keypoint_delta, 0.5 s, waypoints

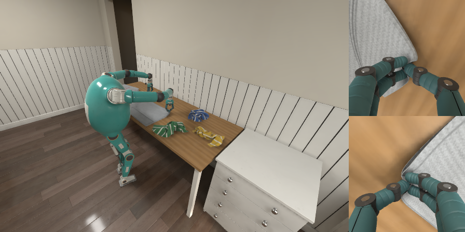R -18 818 1442, 0 100 -1, -99 0 -12, 0, tips 0 -5 142, 12 5 144, -12 8 145. L -292 792 1878, 1 100 0, 53 -1 85, 0, tips 0 5 142, 12 -7 144, -12 -5 144. Base. Camera 1666, 2 52 85, 100 -5 0

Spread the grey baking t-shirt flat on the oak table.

R490482491499501503501501495t500521487i500483491m500481490 L473442472500500499498500500t500478486i500519490m500518490 B500500500
